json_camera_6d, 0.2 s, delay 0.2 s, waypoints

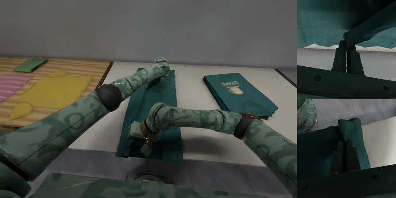R -73 194 421, -57 66 48, -82 -41 -41, 4. L 66 -174 689, 3 -10 99, -98 -22 1, 4. Base. Camera 488, 0 -62 -78
{"right": {"position": [-0.073, 0.194, 0.421], "rotation": [0.076, 0.628, -0.774, -0.816, -0.407, -0.410], "gripper": 0.004}, "left": {"position": [0.066, -0.174, 0.689], "rotation": [-0.217, 0.971, 0.102, -0.976, -0.218, 0.008], "gripper": 0.004}, "base": [0.000, 0.000, 0.000]}

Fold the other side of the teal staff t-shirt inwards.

{"right": {"position": [-0.071, 0.195, 0.423], "rotation": [0.079, 0.628, -0.775, -0.816, -0.406, -0.412], "gripper": 0.006}, "left": {"position": [0.070, -0.171, 0.692], "rotation": [-0.219, 0.971, 0.099, -0.975, -0.221, 0.010], "gripper": 0.006}, "base": [0.000, 0.000, 0.000]}
